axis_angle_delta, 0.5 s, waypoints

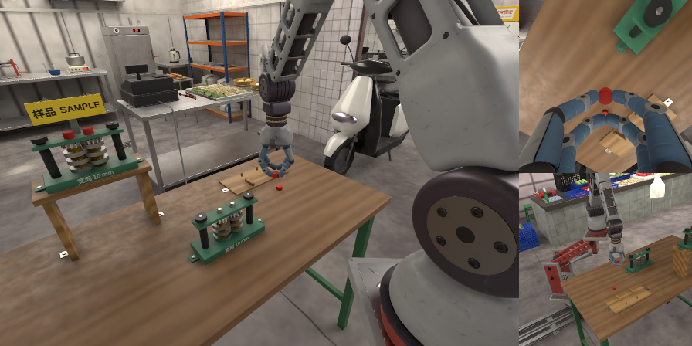R 488 -478 137, -1 -2 -100, 99 -10 -1, 16, tips 19 -16 146, 18 16 146, -18 6 142, -18 -6 142. Base. Camera 501 223 516, 5 -87 -49, -100 -5 -2

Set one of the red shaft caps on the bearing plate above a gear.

position: 10.5 9.4 1.9; rotation: 0.02 -0.01 1.00 26.4; gripper: 0.1; thumb: 0.0 1.1 -0.5; index: 0.0 -1.6 -0.6; middle: 0.0 -0.5 -0.3; ring: 0.0 0.6 -0.3
base: 0.0 0.0 0.0
